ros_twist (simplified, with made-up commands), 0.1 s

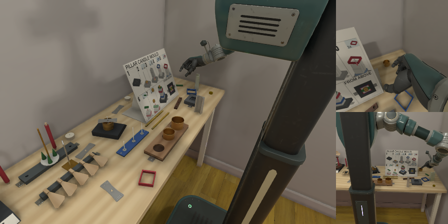R 404 -496 127, 42 52 -74, 77 -63 0, 40, tips 15 9 125, 15 84 125, 6 43 75, -10 40 67, -21 39 60. Base. Camera 0 478 530, 38 -75 -55, -87 -48 5

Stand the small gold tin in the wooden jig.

twist: {linear: {x: 0.175, y: -0.058, z: -0.049}, angular: {x: -0.05, y: 0.02, z: -0.05}}
gripper: {position: 0.040}
thumb: {thumb_x: 0.000, thumb_y: 0.000, thumb_z: 0.000}
index: {index_x: 0.000, index_y: 0.000, index_z: 0.000}
middle: {middle_x: 0.000, middle_y: 0.000, middle_z: 0.000}
ring: {ring_x: 0.000, ring_y: 0.000, ring_z: 0.000}
little: {little_x: 0.000, little_y: 0.000, little_z: 0.000}
cmd_vel: {linear: {x: 0.000, y: 0.000}, angular: {z: 0.00}}
